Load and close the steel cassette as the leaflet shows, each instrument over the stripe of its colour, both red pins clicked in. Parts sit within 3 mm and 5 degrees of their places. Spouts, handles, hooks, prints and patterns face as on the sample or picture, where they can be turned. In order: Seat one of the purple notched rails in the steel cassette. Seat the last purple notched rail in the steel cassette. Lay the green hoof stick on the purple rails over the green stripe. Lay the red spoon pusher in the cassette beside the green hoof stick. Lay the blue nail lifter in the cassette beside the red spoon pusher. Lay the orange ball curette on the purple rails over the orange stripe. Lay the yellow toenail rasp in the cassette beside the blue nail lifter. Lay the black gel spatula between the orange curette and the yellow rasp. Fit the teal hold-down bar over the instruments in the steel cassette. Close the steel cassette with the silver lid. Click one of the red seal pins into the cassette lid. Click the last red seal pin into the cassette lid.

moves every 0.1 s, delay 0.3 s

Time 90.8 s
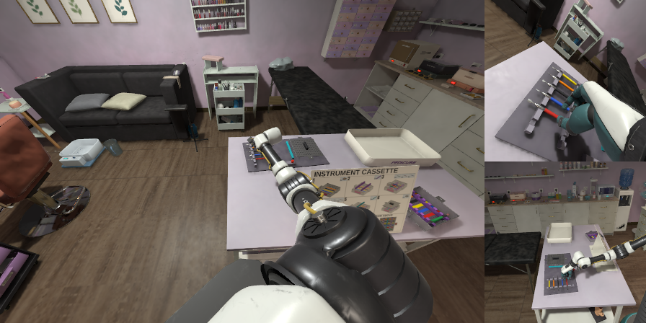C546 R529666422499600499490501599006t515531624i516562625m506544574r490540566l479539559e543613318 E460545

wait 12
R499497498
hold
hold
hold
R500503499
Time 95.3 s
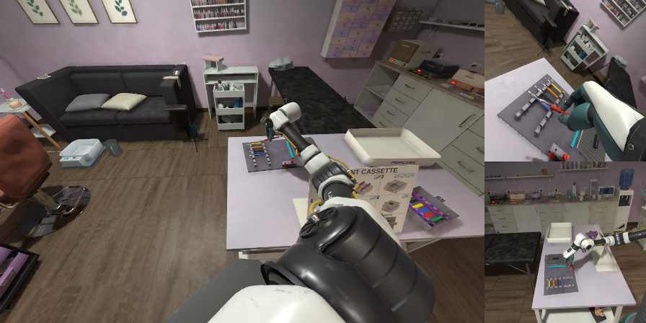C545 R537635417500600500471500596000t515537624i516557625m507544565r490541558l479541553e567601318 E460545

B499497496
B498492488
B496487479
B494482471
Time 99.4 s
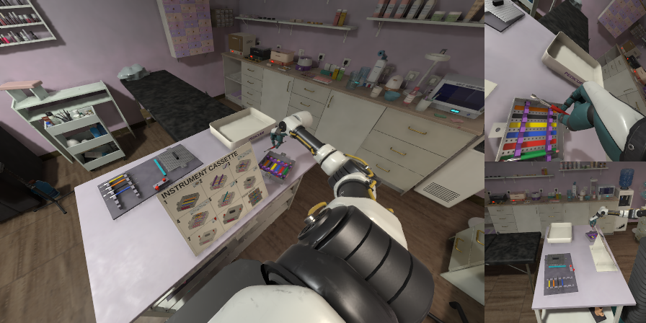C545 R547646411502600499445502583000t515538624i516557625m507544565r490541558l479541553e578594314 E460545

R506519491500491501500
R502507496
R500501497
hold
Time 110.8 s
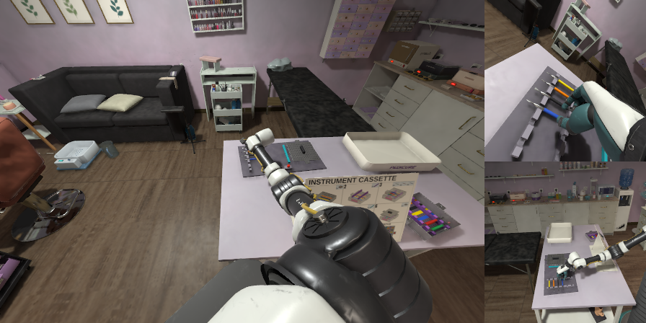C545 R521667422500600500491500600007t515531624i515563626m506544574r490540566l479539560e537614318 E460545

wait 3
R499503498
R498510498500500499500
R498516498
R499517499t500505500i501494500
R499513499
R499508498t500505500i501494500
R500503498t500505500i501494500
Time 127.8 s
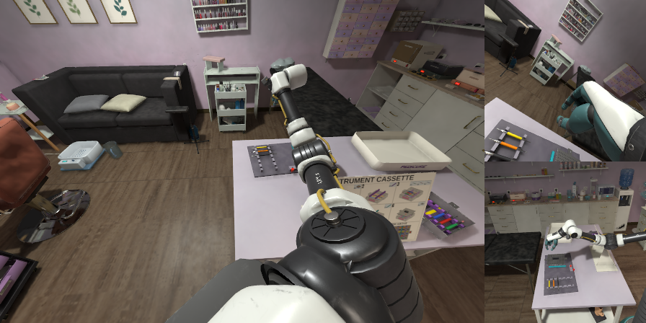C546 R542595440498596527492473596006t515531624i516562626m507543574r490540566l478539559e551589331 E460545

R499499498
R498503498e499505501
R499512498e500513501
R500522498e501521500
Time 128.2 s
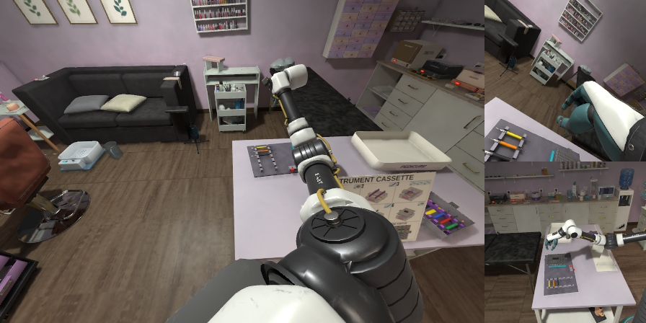C546 R542595440498596527492473596006t515531624i516562626m507543574r490540566l478539559e551589331 E460545

R500526498e502524500
R500523498e502523500
R500520498e501522501
R500518498e501521502
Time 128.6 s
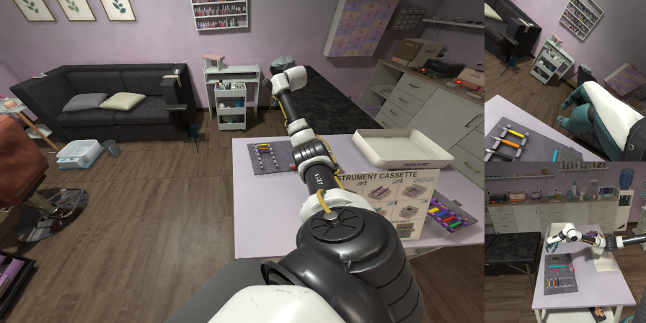C546 R542597440498596527492473596006t515531624i516562626m507543574r490540566l478539559e552589331 E460545

R499518498e501521502
R500516498e501520502
R501509498e501517503
hold
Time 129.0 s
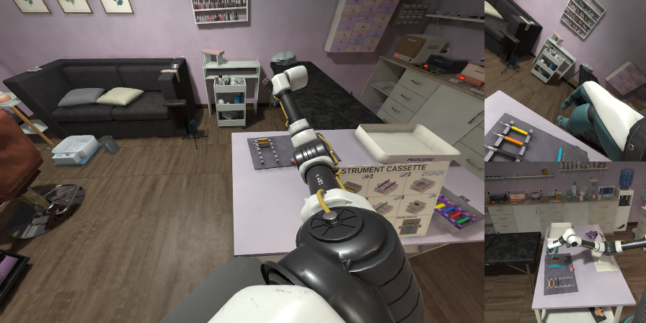C546 R543597439498596527492473596006t515531624i516562626m507543574r490540566l478539559e553590329 E460545

R500497497
hold
hold
hold
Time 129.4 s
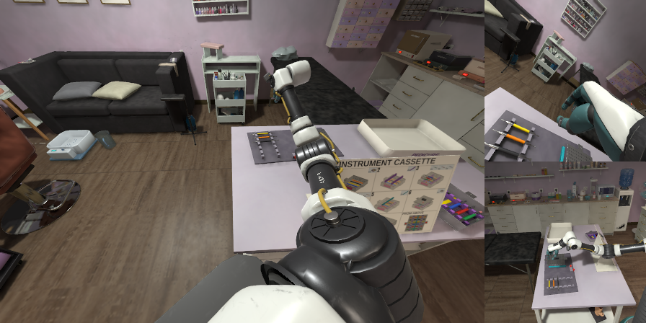C547 R544594438498596527492473596006t515531624i516562626m507543574r490540566l478539559e555589329 E460545

R498506500
R497512502500500499500
R495525503
R495537503499500498500
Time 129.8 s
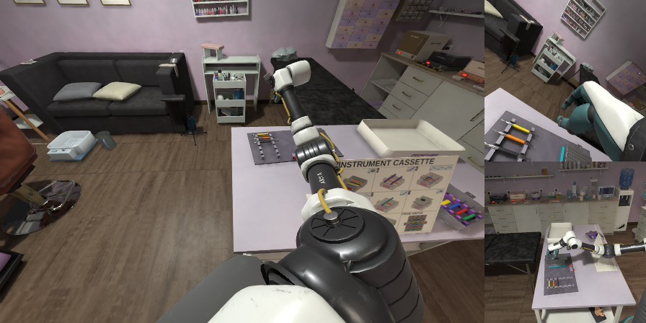C547 R544594438498596527492473596006t515531624i516562626m507543574r490540566l478539559e555589329 E460545

R495551502
R496557501
R497561497501500500500
R499560494501500501500
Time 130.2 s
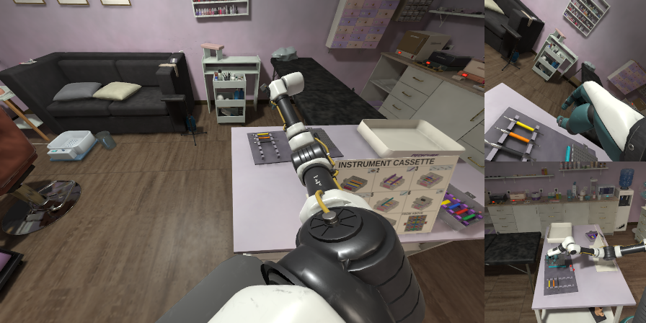C547 R542607440499597526492474596006t515531624i516562626m507543574r490540566l478539559e552593328 E460545

R500555492
R501545491501500501500
R501531492
R501518494
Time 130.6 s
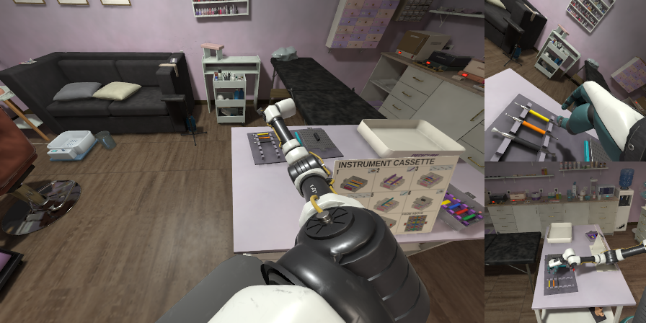C547 R542632439499596526492474596006t515531624i516562626m507543574r490540566l478539559e551601324 E460545

R500507496
R500501497
hold
hold
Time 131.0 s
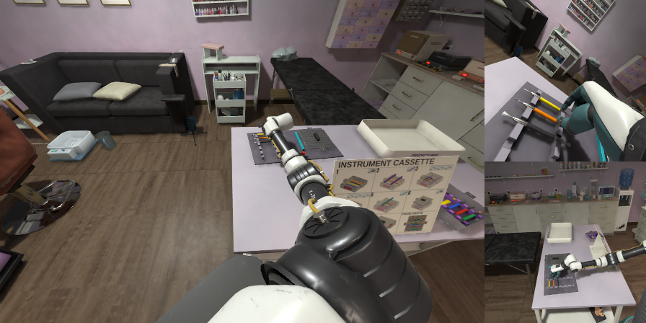C547 R542645437498596527492473596006t515531624i516562626m507543574r490540566l478539559e551606320 E460545

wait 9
R499504498500499501500
R499510498
R499515498
R499516499t500505500i500495500
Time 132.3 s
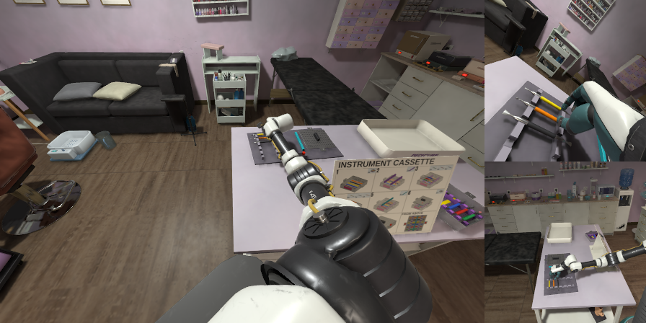C547 R542645437498596527492473596006t515531624i516562626m507543574r490540566l478539559e551606320 E460545

R499513499
R499508498t500505500i501494500
R500503497t500505500i501494500
Rt500501499i500497499
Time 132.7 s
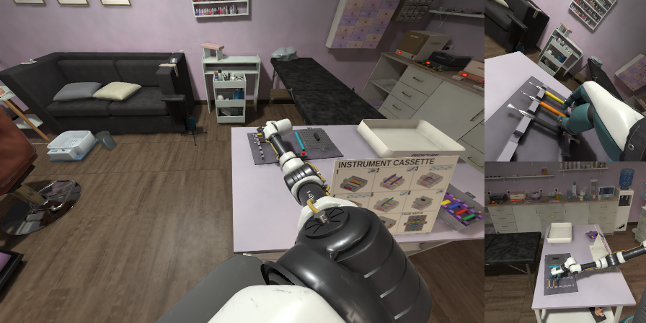C547 R542652437497596527491473596003t515533624i516559626m507543574r490540566l478539559e549607320 E460545

Rt500504498i501493497m500500499r500501499l501500499
Rt501508497i502490496m500500497r500500497l501500497
hold
R500495498m500500497r500500497
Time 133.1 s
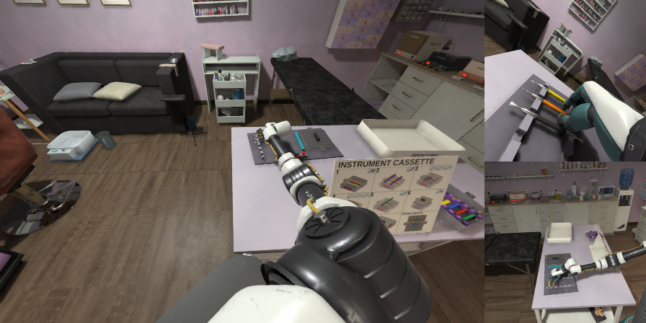C547 R542653437497596527491473596000t515536624i516557626m507543574r490540566l478539559e548607320 E460545

R500489498t500507498m500500497r500500497l500500498
R500477498m500500497l500500498
R500464498m500500497r500500497l500501498
R500451498
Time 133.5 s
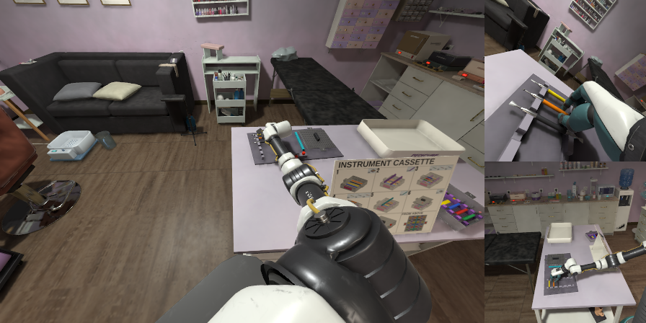C547 R542653437497596527491473596000t515537624i517556626m507544570r490540562l479539556e548607320 E460545

R500440498t502507498m500500497r500501497l500501498
R500434498
R500431499m500500497l500501498
R499431499
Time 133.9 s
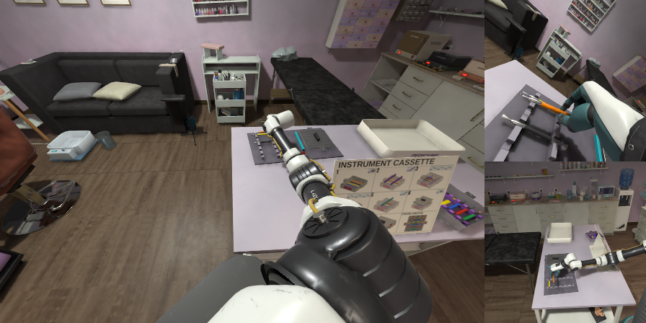C547 R542638437497596527491473596000t515537624i517556626m507544567r490540559l479540554e553606320 E460545

R499432498m500501498r500501499l500501498
R500432498
R500432498
R500431498r499501499
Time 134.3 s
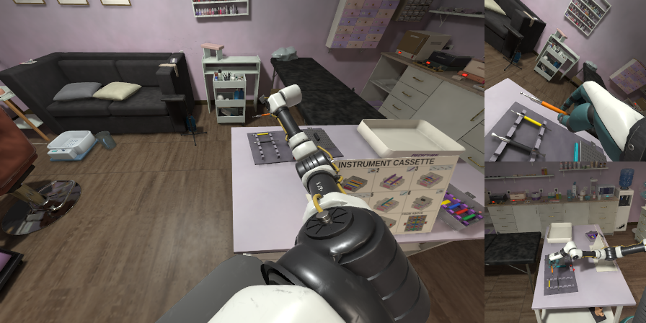C547 R542611437497596527491473596000t516537624i517556626m507544564r490541557l478542552e557597324 E460545

R500431498
R500436498
R499442498
R499454498
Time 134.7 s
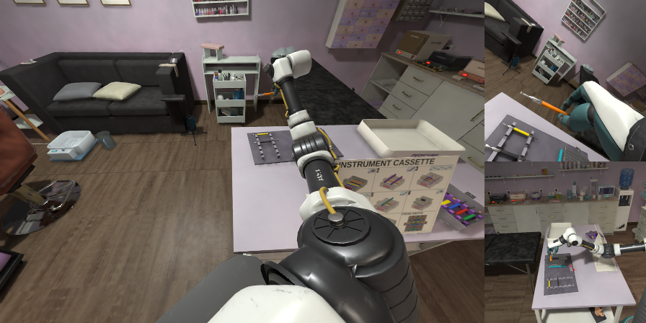C547 R542583437497596527491473596000t516537624i517556626m507545563r490542556l478542551e552586331 E460545

R500468498
R500481498
hold
R500497498
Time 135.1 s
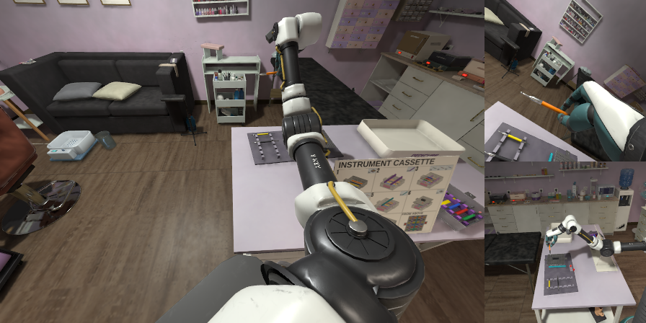C547 R542562437497596527491473596000t516537624i517556626m507545563r490542556l478542551e541572337 E460545

hold
hold
hold
B497497495
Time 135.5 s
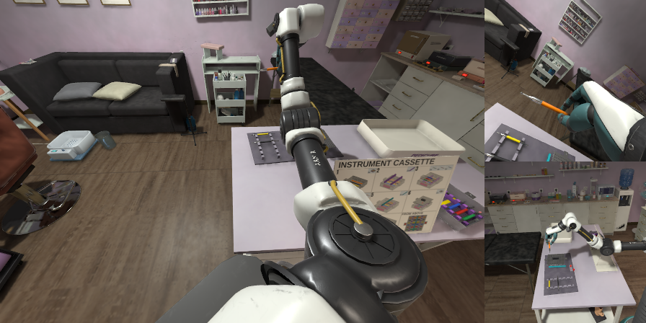C547 R542560437497596527491473596000t516537624i517556626m507545563r490542556l478542551e539568338 E460545

B493492487
B487486479
B482480471
B477476464
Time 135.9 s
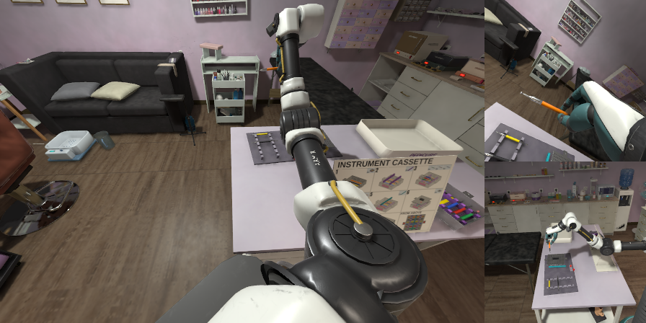C547 R542560437497596527491473596000t516537624i517556626m507545563r490542556l478542551e540568338 E460545

B475473460
B473471457
B473471456
B472472456
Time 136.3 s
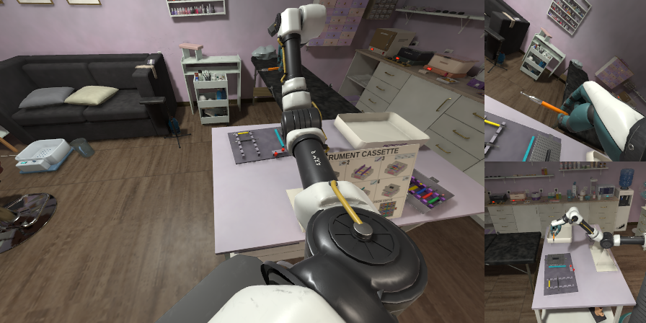C547 R543560437497596527491473596000t516537624i517556626m507545563r490542556l478542551e536568338 E460545

B475474460
B478477465
B482481471
B487486479
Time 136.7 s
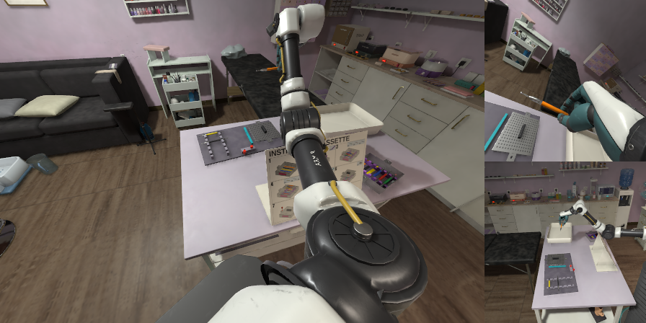C547 R542560437497596527491473596000t516537624i517556626m507545563r490542556l478542551e535568338 E460545

B493492488
B497496494
B498495493
B496488486
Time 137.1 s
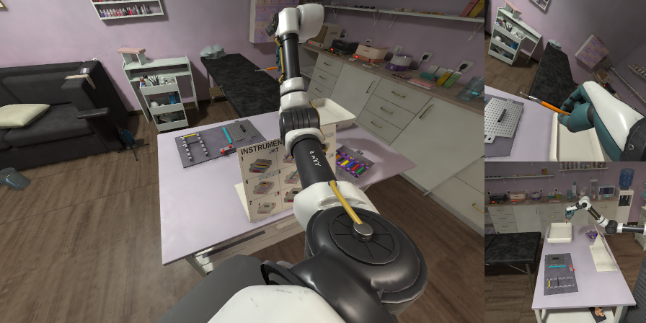C547 R541559437497596527491473596000t516537624i517556626m507545563r490542556l478542551e536568338 E460545

Rt503507498r500501500 B492481478
B488475470
B486470464
B484466459
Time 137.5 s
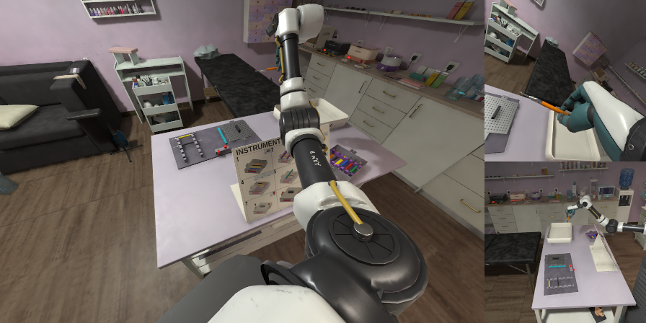C547 R542559437498596527491473596000t516537624i517556626m507545563r490542556l478542551e539568338 E460545

B484464457
B483464456
R497497497t500508498 B484465457
B485468461
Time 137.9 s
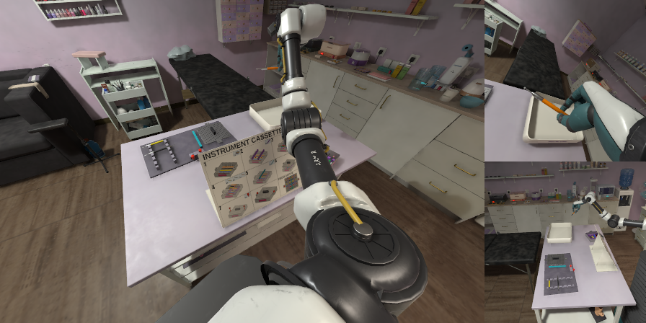C547 R543560437497596527491473596000t517536624i517556626m507545563r490543556l478542551e536568338 E460545

B487471465
B489477472
B492483479
B496490487
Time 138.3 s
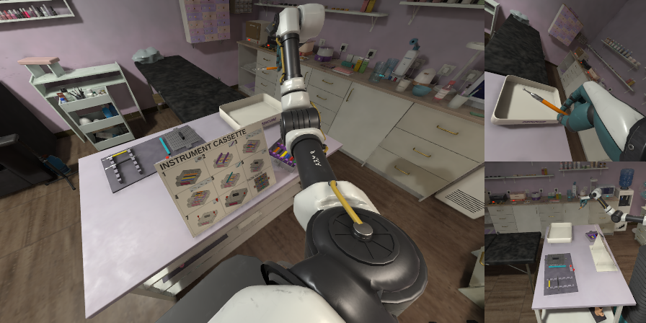C547 R542560437497596527491473596000t517536624i517556626m507545563r490543556l478542551e535568338 E460545

hold
hold
R501504497501497500500 B500500500
R506510494503493501500
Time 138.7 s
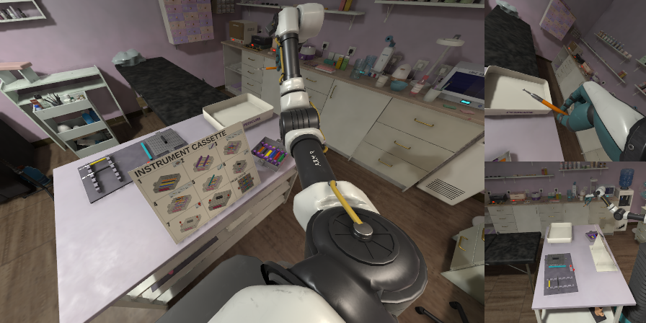C547 R541559436497596527491473596000t517536624i517556626m507545563r490543556l478542551e537568338 E460545

R508522490505487502500
R502531487507481502500
R489539486507476503500
R477542487508473504500
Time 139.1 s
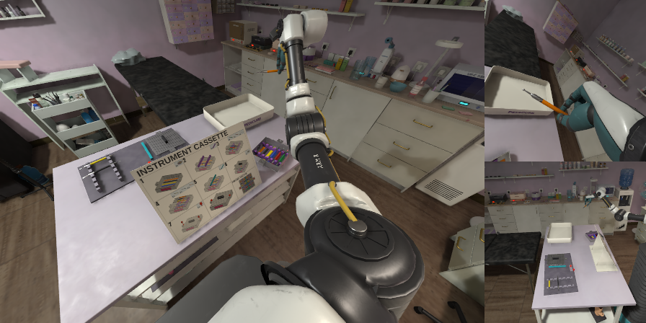C547 R543563436495595529485470594000t517536624i517556626m507545563r490543556l478542551e544571337 E460545

R470547489507474505500
R467553490507476506500
R470557491506480505500
R476561490505483504500
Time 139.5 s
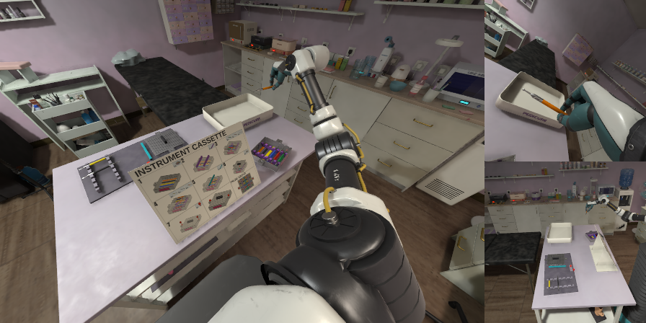C547 R536580432481592535456460580000t517536624i517556626m507545563r490543556l478542551e566581327 E460545

R484563488503487504500
R494565486503490503500
R505564484502493502500
R515562483502495501500
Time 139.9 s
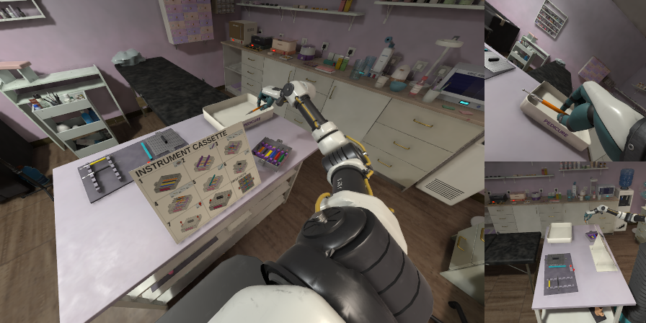C547 R525604428466587534439451563000t517536624i517556626m507545563r490543556l478542551e573587321 E460545

R522554483501496501500
R525547484501497501500
R522534487
R515521490501499500500
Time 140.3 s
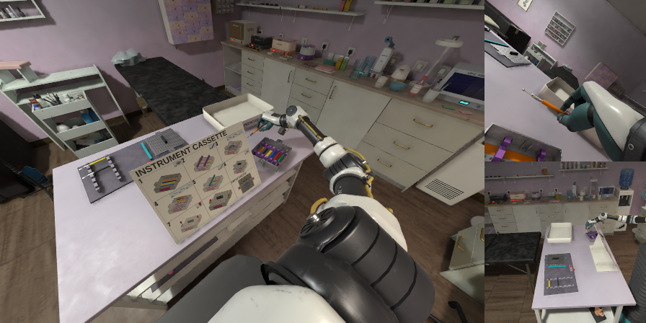C547 R527631423460585534435448555000t516536624i517556626m507545563r490543556l478542551e575593316 E460545

R507509494
R503502497
R500498498
hold
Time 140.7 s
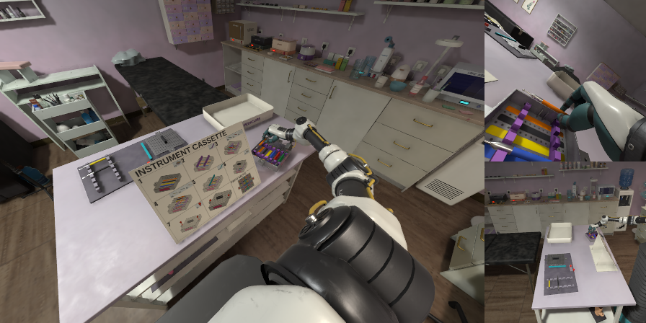C547 R535644418459585534434447553000t516536624i517556626m507545563r490543556l478542551e577594314 E460545

hold
hold
R499498498500499500500
hold
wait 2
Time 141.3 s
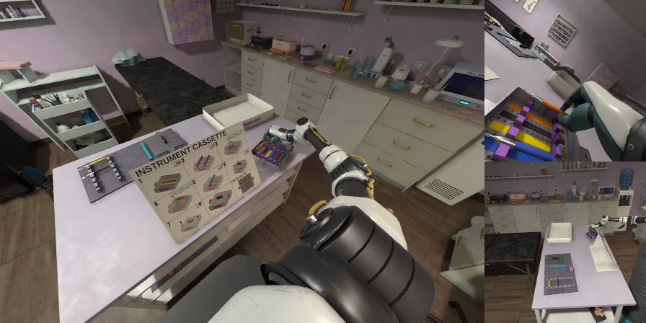C547 R536645418459585534434447553000t516536624i517556626m507545563r490543556l478542551e577594314 E460545

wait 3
R497499500498498501500
R494501500496495502500
R491507500496495503500
R492513499
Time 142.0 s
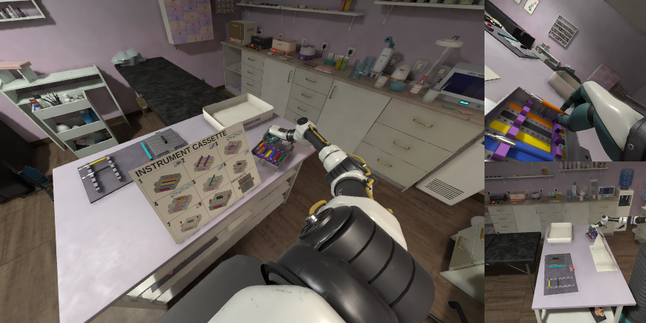C547 R536645418459585533434447553000t516536624i517556626m507545563r490543556l478542551e576595314 E460545

R496516498
R499514498
R500510497
R499506497
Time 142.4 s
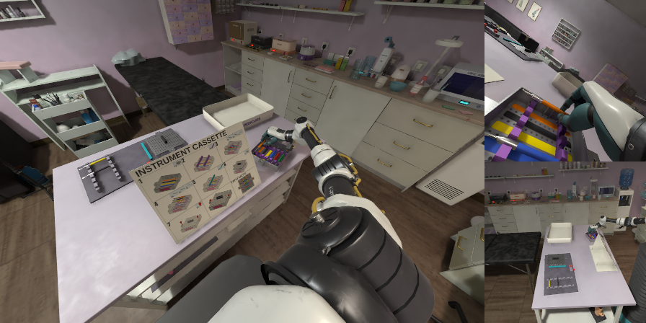C547 R533649419454585527433447551000t516536624i517556626m507545563r490543556l478542551e567597319 E460545

hold
hold
hold
hold
